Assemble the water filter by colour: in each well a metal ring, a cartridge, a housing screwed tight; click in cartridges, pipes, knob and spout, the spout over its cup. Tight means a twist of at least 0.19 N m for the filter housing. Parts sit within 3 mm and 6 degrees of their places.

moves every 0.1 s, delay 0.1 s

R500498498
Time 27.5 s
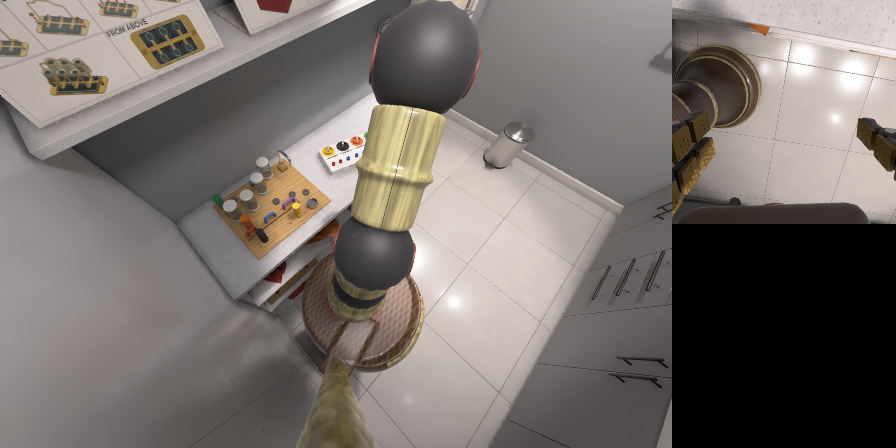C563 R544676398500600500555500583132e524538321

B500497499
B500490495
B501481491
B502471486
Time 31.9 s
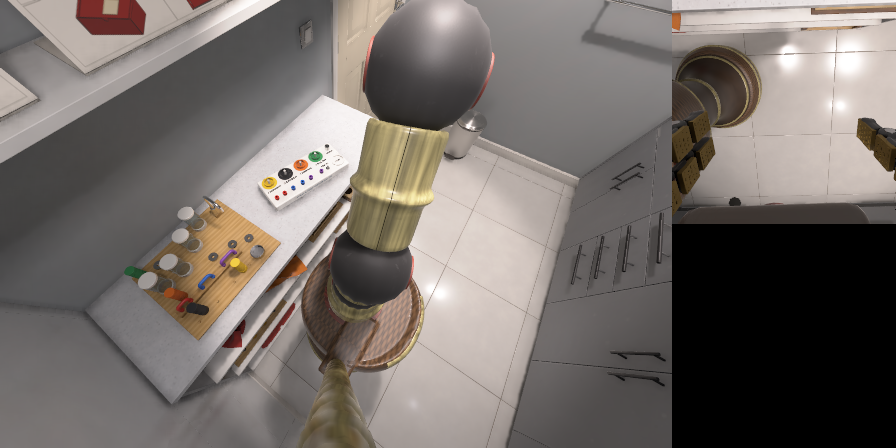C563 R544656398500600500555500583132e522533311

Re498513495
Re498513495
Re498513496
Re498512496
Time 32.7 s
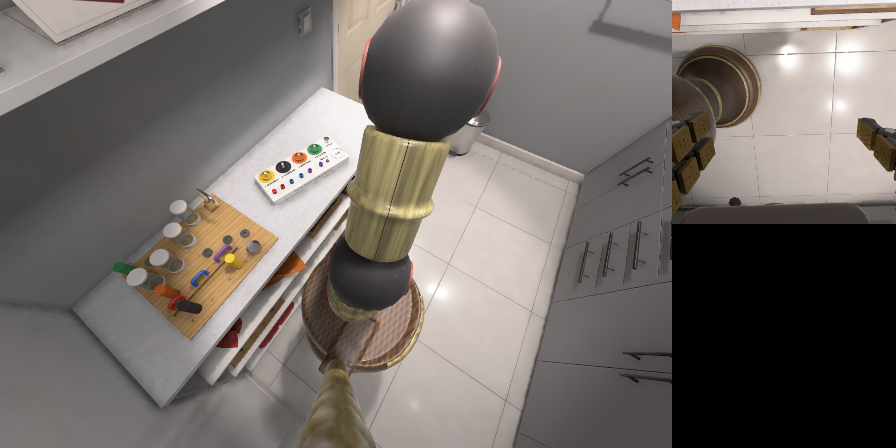C563 R544644398500600500555500583132e520531306

Re499511497
Re499511497
Re499511498
Re499510498
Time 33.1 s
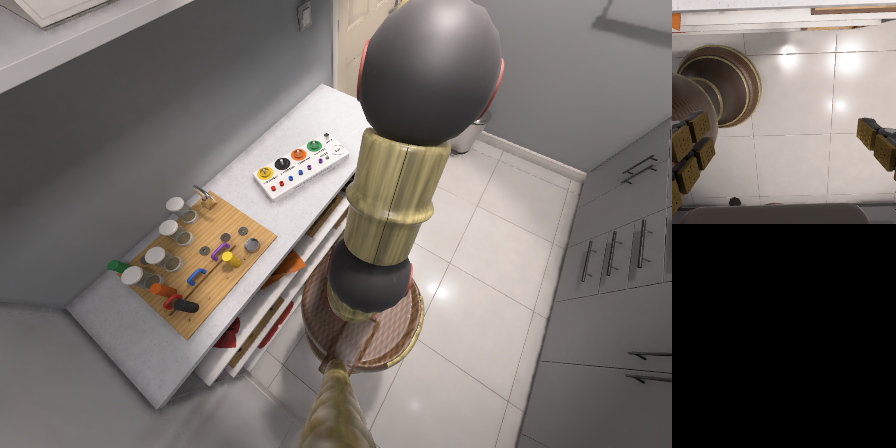C563 R544639398500600500555500583132e520530304

R500499499e499510498
Re499510498
Re499510498
R501499498e499510498
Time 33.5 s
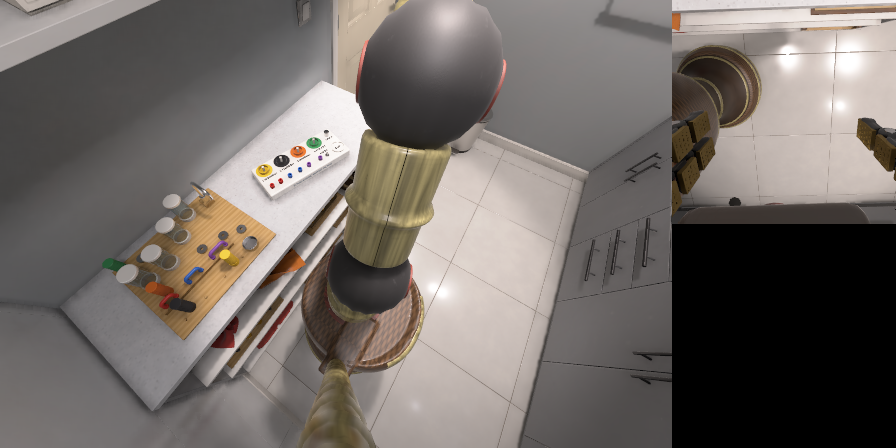C563 R544634398500600500555500583132e519530303

Re499510498
Re499509498
hold
Re500502501
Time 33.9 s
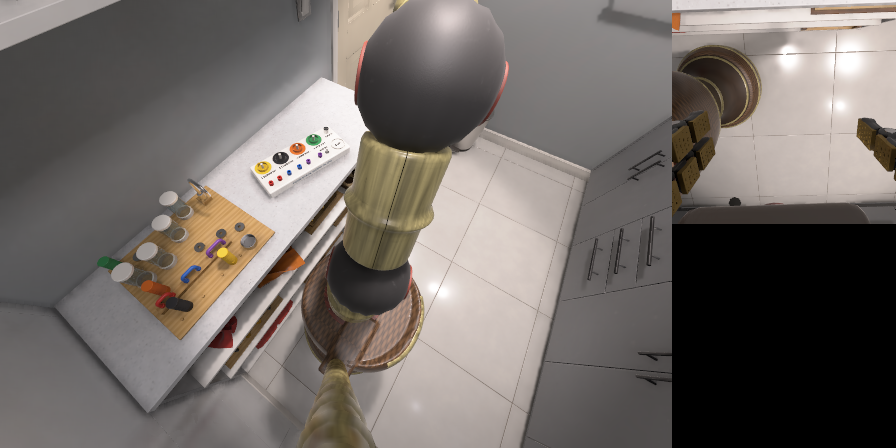C563 R544630398500600500555500583132e519530301

R500499499
hold
hold
R500493498
R498487497500500500460
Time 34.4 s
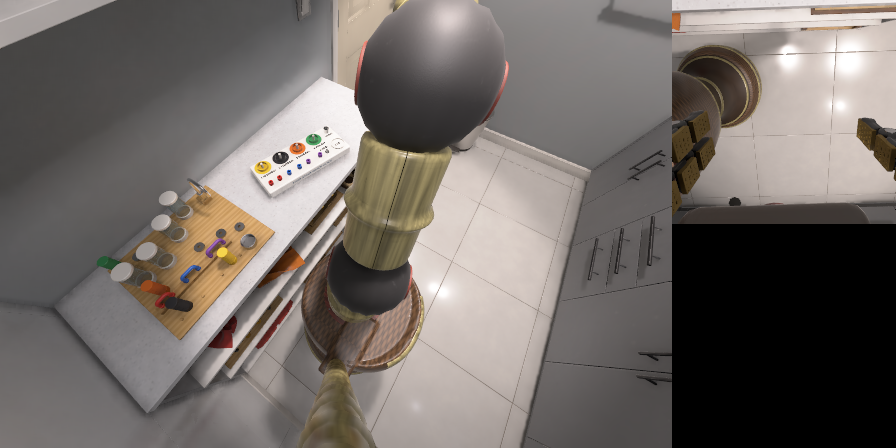C563 R544630398500600500555500583132e519530301

R488487494500501500460
R476495490500503500460
R463504487500504500500
R455511484500506500460
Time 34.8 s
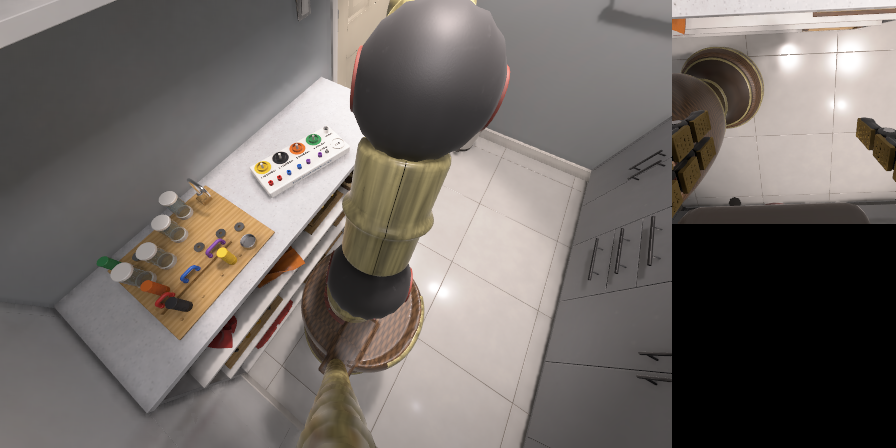C563 R539627396500600500557500582129e517529298

R450516482500507501460
R449518482500506501460
R449518482500506501460
R448518482500506501460
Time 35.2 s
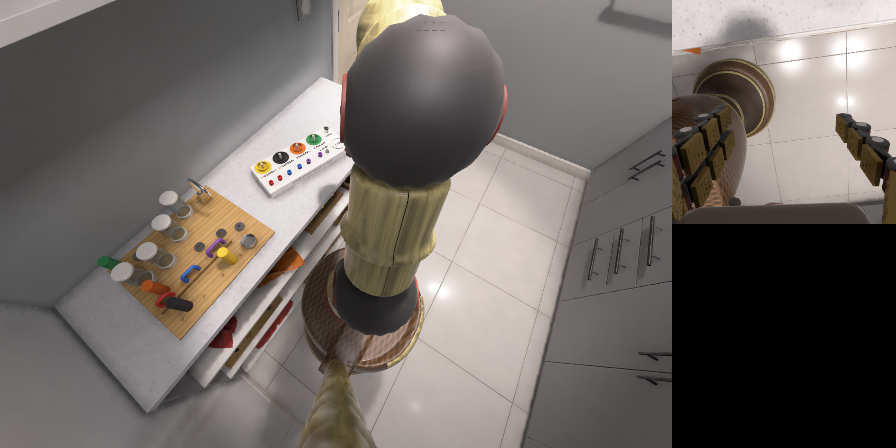C563 R519633390501600500564499577096e516529291

R448518481500506501466
R448517481500506501500
R448517482500507502500
R448518482500507502500
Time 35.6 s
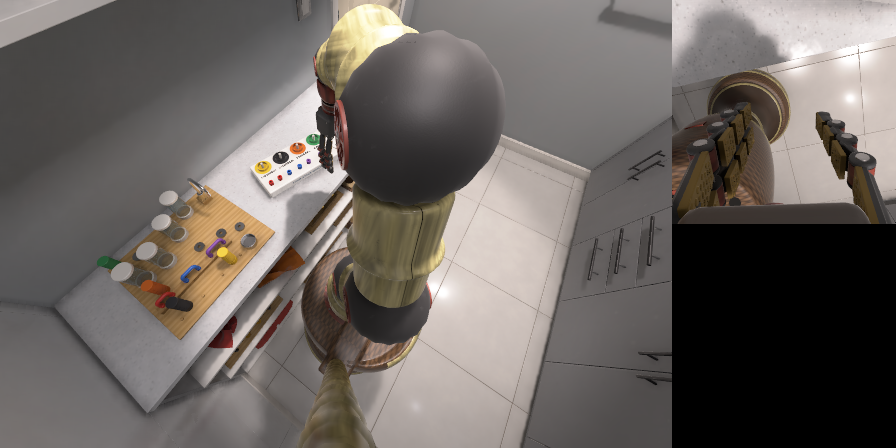C563 R498641383502600500570498571059e515530289

R448519482500506502500
R448518482500506501500
R448518482500507501500
R448518482500507502500
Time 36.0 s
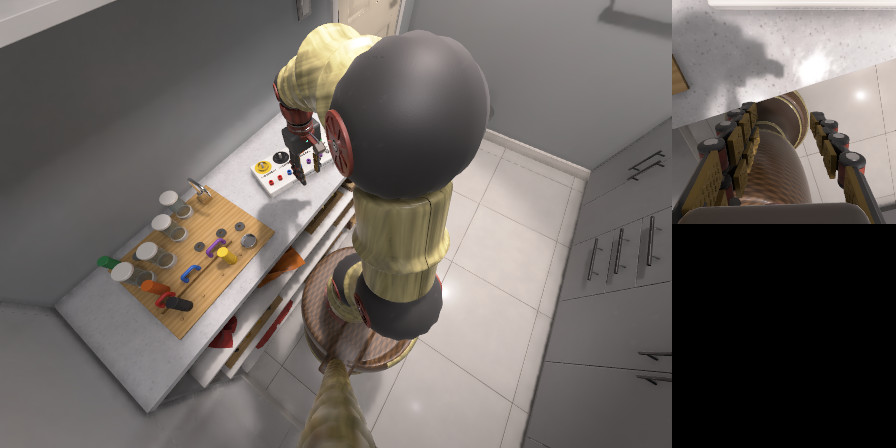C563 R476649375502600501577498564052e513531291

R448518482499506502500
R448517483499506502500
R448518483500506501500
R448519483500507501500
